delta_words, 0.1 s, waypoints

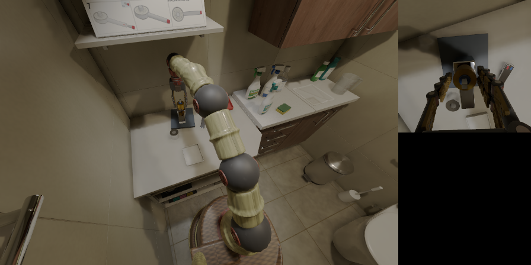R -126 598 714, 0 100 0, 100 0 9, 59. Base. Camera 752, 0 79 61, 100 0 0

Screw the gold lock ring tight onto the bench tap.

R right 0 ccw 6 close 16 B500500500
